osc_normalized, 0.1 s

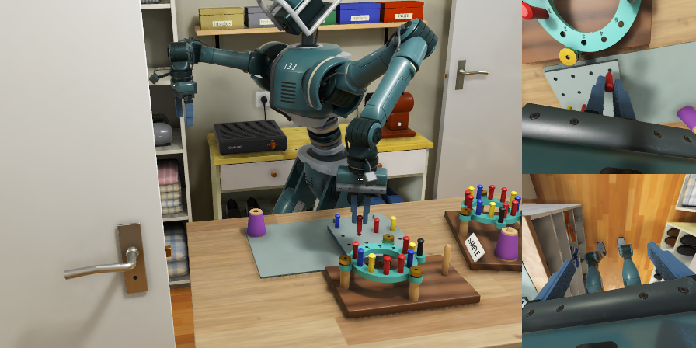R 437 -73 240, 0 0 -100, 0 -100 0, 110. L 212 606 128, 0 -1 -100, 81 -59 0, 14. Base. Camera 859 1546 673, -36 -86 -36, -92 40 -3

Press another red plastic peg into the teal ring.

[0.000, 0.000, 0.000, 0.000, 0.000, 0.000, -1.00, 0.075, 0.100, 0.030, -0.002, 0.003, -0.053, 1.00, 0.000, 0.000, 0.000]
